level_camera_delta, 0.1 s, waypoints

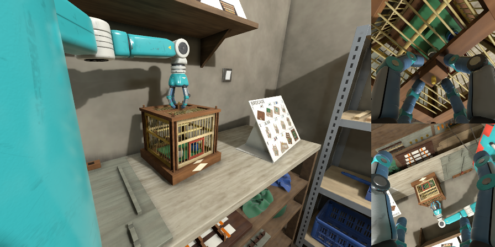R 355 -80 -92, -48 77 42, -71 -62 33, 126, tips 0 -73 123, 72 0 123, 0 72 123, -72 0 123. L -28 97 620, 1 100 -1, 77 0 64, 42, tips 0 28 123, 26 0 123, 0 -27 123, -26 0 123. Base. Head 55 16. Camera 354, 0 28 96, 100 0 0

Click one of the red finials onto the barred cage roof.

R500500500500500499500t500500500m500500500 L500499499500501500501t500499500i503500500m500499500r498500500 B500500500 E499500
